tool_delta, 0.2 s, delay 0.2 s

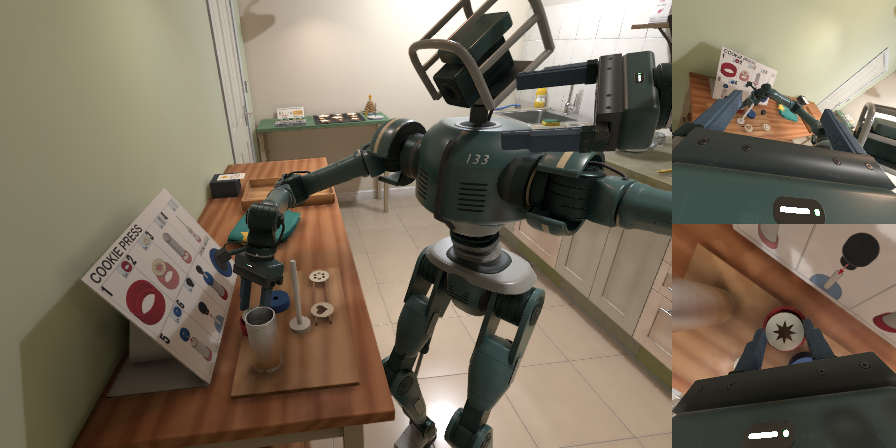R -209 524 658, -19 95 -25, -79 0 61, 51. L 215 81 455, -85 12 51, 42 -42 80, 110. Base. Camera 582, -2 44 90, 100 5 0

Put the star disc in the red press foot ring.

R498500506500500500497 B500500500
